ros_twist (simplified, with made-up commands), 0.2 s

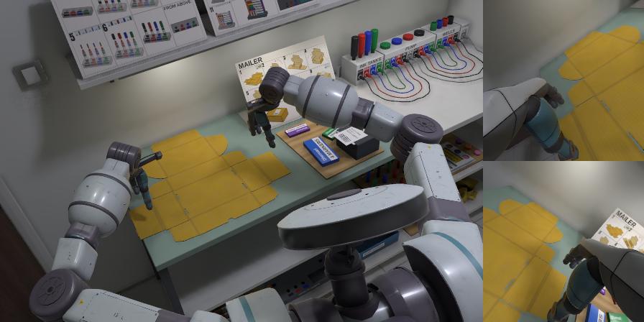R 913 -74 950, -18 -3 -98, 97 18 -18, 106, tips 22 -5 153, 30 121 155, 6 121 154. L 877 381 865, -17 -4 -98, -97 -17 18, 99, tips 21 2 153, 30 -118 155, 6 -118 154. Base. Camera -270 260 1879, 75 -15 -64, -29 -95 -11

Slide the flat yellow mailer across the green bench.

right_twist: {linear: {x: 0.122, y: 0.024, z: -0.179}, angular: {x: 0.00, y: 0.00, z: 0.00}}
right_gripper: {position: 0.100}
right_thumb: {thumb_x: 0.001, thumb_y: 0.014, thumb_z: 0.002}
right_index: {index_x: 0.000, index_y: -0.013, index_z: 0.001}
right_middle: {middle_x: 0.000, middle_y: -0.011, middle_z: 0.000}
left_twist: {linear: {x: 0.000, y: 0.000, z: 0.000}, angular: {x: 0.00, y: 0.00, z: 0.00}}
left_gripper: {position: 0.100}
left_thumb: {thumb_x: 0.000, thumb_y: 0.000, thumb_z: 0.000}
left_index: {index_x: 0.000, index_y: 0.000, index_z: 0.000}
left_middle: {middle_x: 0.000, middle_y: 0.000, middle_z: 0.000}
cmd_vel: {linear: {x: 0.000, y: 0.000}, angular: {z: 0.00}}
